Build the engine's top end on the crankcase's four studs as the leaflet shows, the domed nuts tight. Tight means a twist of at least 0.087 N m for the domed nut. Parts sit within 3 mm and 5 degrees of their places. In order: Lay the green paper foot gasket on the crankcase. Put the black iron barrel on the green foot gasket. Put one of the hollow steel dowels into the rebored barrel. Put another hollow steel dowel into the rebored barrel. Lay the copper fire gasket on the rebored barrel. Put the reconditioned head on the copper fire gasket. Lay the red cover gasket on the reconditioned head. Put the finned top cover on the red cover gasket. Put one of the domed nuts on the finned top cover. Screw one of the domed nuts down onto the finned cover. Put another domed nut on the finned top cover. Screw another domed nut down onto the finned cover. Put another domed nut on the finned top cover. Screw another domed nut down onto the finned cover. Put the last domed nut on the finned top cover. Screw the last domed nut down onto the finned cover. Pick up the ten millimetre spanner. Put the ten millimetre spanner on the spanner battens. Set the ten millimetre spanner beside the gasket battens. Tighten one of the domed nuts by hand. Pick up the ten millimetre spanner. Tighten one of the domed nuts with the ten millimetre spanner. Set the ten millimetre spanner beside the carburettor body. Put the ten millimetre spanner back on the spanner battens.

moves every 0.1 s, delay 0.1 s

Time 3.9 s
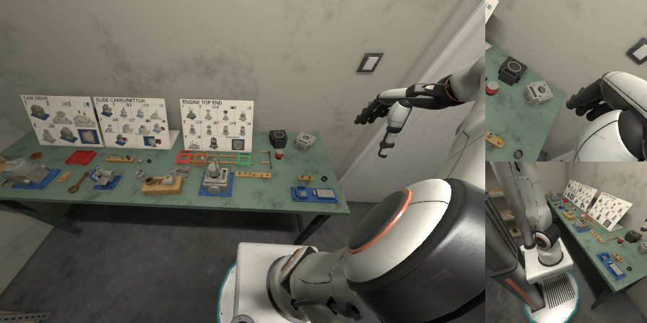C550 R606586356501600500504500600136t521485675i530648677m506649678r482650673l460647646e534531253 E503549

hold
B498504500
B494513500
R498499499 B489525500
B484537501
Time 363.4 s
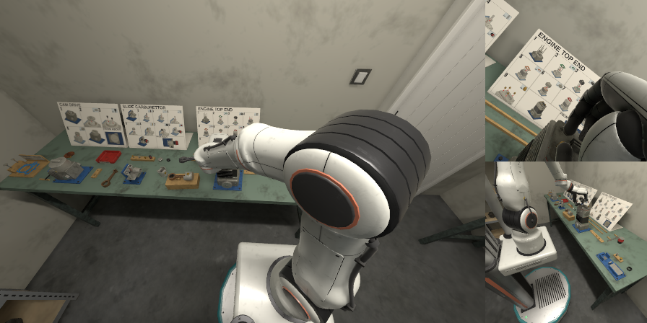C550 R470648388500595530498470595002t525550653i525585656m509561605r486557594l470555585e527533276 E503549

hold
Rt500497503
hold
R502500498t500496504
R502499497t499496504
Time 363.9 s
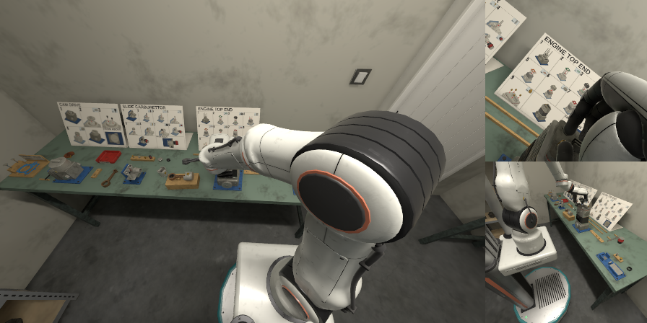C550 R470648388498595530496470595001t525551653i525585656m509561605r486557594l470555585e529532275 E503549

R501501498
R501502499t500501499
hold
hold
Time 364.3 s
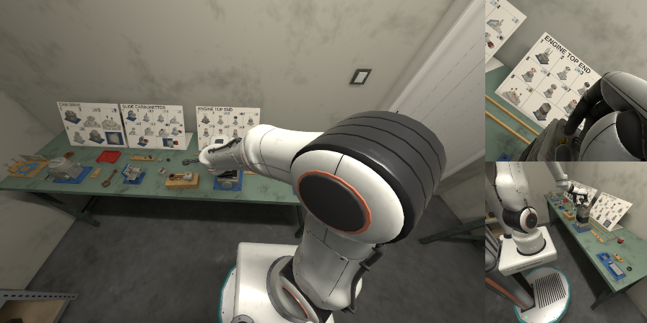C550 R470648387499595530496470595005t524547656i525585656m509561605r486557594l470555585e529532274 E503549

R501500500
hold
Rt500503499i500497500
Rt500505500i500496501
R501500499i500496501
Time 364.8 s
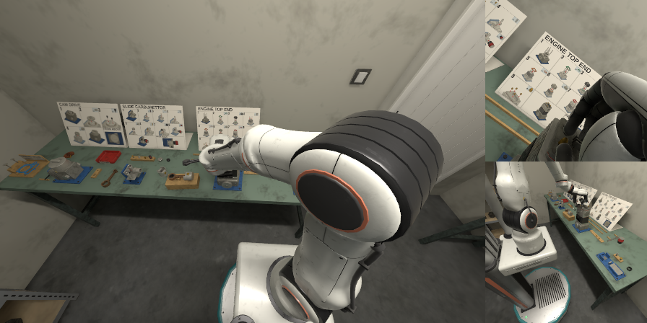C550 R470649387499595530497470595003t524549655i525584656m509562605r486557594l470555585e529533275 E503549

R501501499500501500500t500504500i500495500
Rt500498500i501494500
R501499500i501494499
R501499500500503500500t501501499i501498499
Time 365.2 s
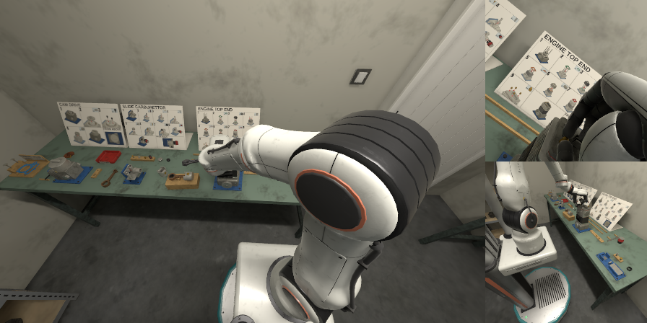C550 R470649387499595530497470595000t524553655i526579657m509562605r486557594l470555585e528533275 E503549

R500499500500516500500t501508497i501495496m500500497r500500497l500501497
R500499499500529500500t501512496i501492495m500500495r500500496l501500496
R498499499500537499500t502513495i502491495r500500496l501501496
R498499499500540499500i502491495m500500495r500500496l501501496
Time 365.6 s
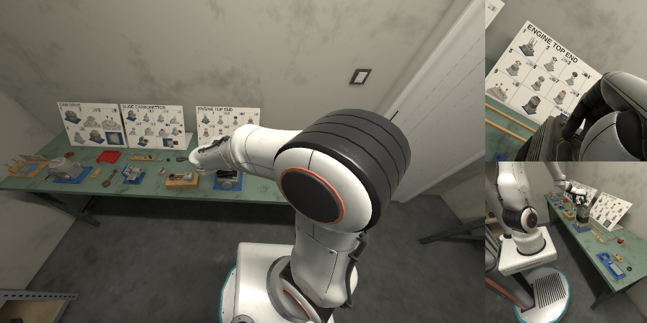C550 R470649387505595530519470593000t524552655i526577656m509562602r486557592l470556582e523534278 E503549

R498500500500540499500m500500496r500500496l501501496
R498500501500540499500m500500496r500500496
R498500501500541499500m500500496r499501496l500500497
R499500501499540500500t502512494m500500496r499501496l500500497
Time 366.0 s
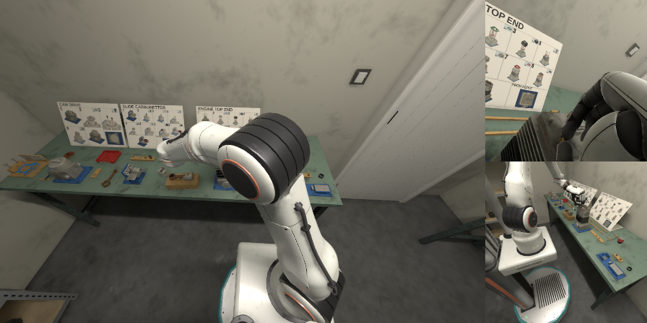C550 R471649386521595522568470566000t524552655i527577657m509562597r486557587l471557578e505544290 E503549

R499500502499539501500m500500496r499501496l500501497
R500500502499539505500m500500496r500501496l500501497
R501502502499542512500
R502502501500546517500m500501497r500502498l500501498
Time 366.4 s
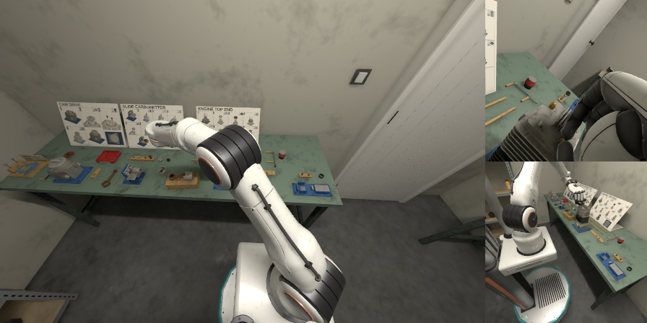C550 R470649385526596506595473517000t523553655i527577657m509562592r486558582l470558574e494560305 E503549

R502502501503548517500
R501502501505549514500
R500501501505548510500m500501500r499502499l500501500
R500501500506546509500
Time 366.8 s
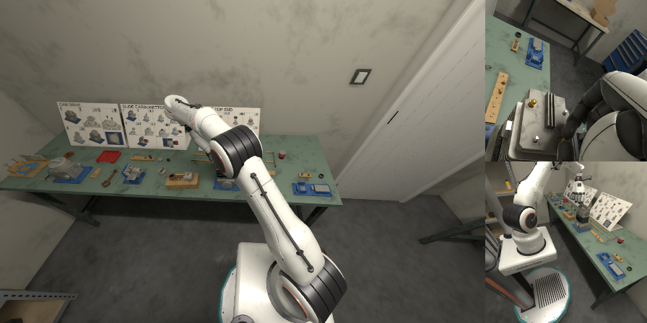C550 R469649385504600500586497449000t524554655i526578657m509563589r486559580l469559572e497568317 E503549

R500501500508538508500
R501500499509531507500
R501500500510530506500
R500500500509534504500
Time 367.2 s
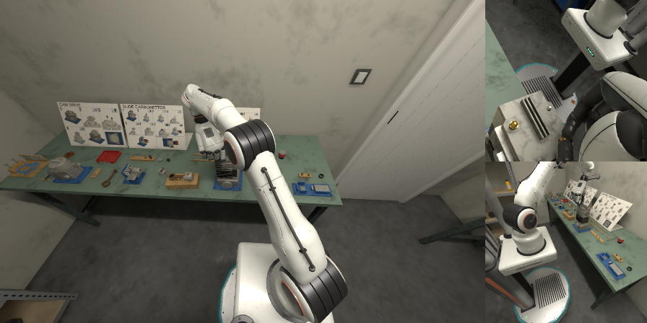C550 R468649386496599512542512410000t525554655i527578656m509564589r485561580l469560572e505565319 E503549

R500500500506531503500
R501500501502517502500
hold
hold
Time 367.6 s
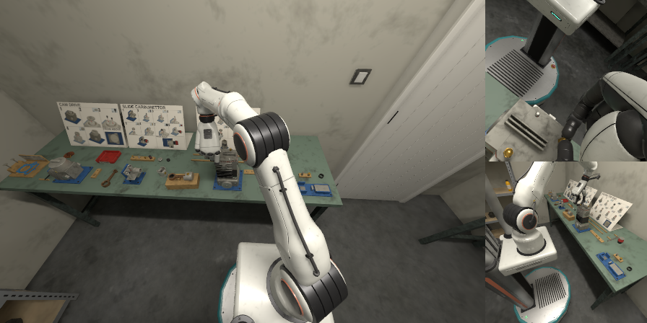C550 R468649386500598521504521402000t525554655i527578656m509564589r485561580l469560572e510559317 E503549

R502498500t501509495i501491496
R502495500501499501500t500504498i500496498
R502493500t500499500i500500499
R501492500500496500500i500501499
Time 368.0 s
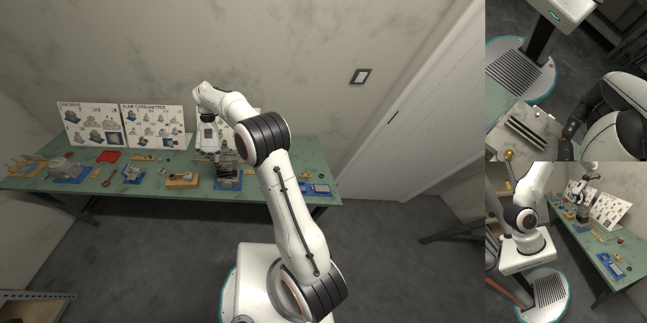C550 R468649386499598521504521402000t524554655i526578657m509564589r485561580l469560572e511558316 E503549

R502494500497482499500t500496501i500502500
R502497499494468499500t500496500i500504500m500500502r500499501l500499501
R502500499491463497500t500495500i499506500m500497505r500499502l501497504
R501500499490464494500m500497510r500497509l502496506
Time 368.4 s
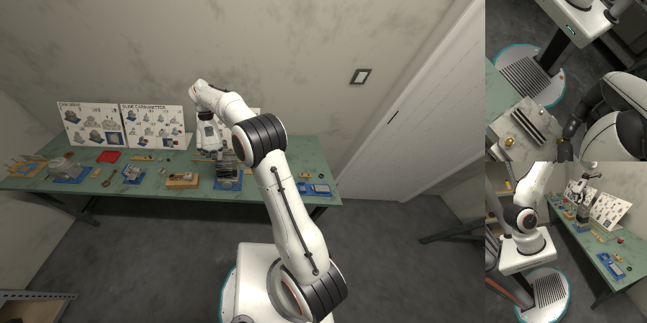C550 R468646386494598516528517406000t524551655i526580657m509564590r485561580l468559573e508561317 E503549

R500502500491466493500m500498511r500498506l501499506
R501502499492461491500m500500504r500499504l501499504
R502502498493453490500m500500503r500500503l500500502
R500500498495448487500m500500503l500500502
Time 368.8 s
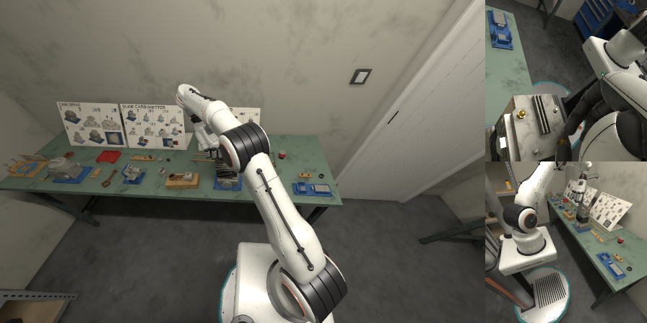C550 R469647385498600500576502435004t524548655i525586656m509561601r486558587l469556579e500568319 E503549

R501498498496446483500m500502505r500500503l500501504
R500497497499449482500m500501503r500500503l501500502
R501497497502452485500m500501502r500500503l501500502
R502497498504454489500m500500502r500500503l501499501
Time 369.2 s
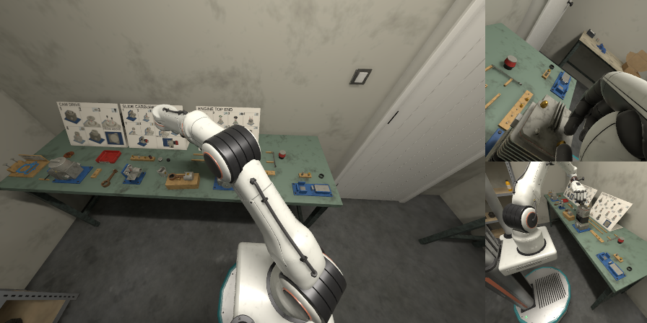C550 R470647385520598500598480506005t524548655i525586656m509562604r486558591l469556583e495561307 E503549

R502497498503458495500l501499502
R502498498502460499500
R503498498501461501500r500500501
R502499498501461501500
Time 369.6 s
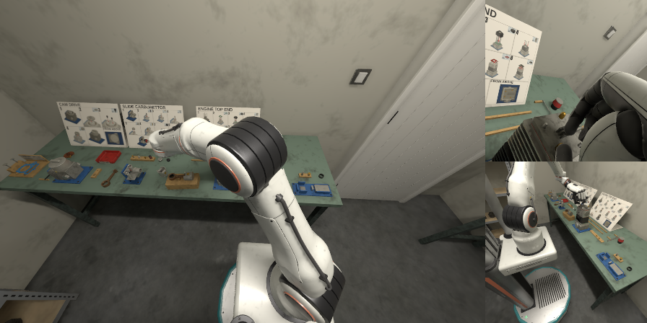C550 R471646387523595519572470562005t524548655i525586656m509561606r486558594l470555585e504545291 E503549

R502499499501461501500
R503501499500461501500
R503504499500463502500
R502506498500467502500
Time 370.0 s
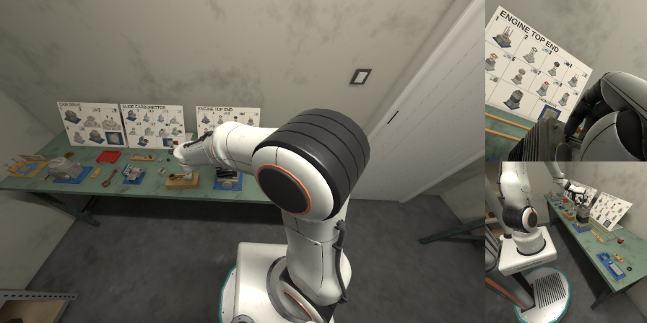C550 R470647388509595529526470592005t524548655i525586656m509561606r486557594l470555585e521535279 E503549

R502504496500480502500
R501501497
R500499499501499501500
hold
